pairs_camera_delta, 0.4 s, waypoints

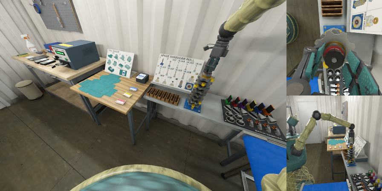R 463 -185 665, 0 76 65, 72 -45 53, 50. Base. Camera 615, 0 -76 -65

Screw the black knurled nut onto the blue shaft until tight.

position x=+1 y=+0 z=-1 rotation rx=+0.4 ry=-30.7 rz=-26.0 | base forward=+0 left=+0 turn_left=+0.0
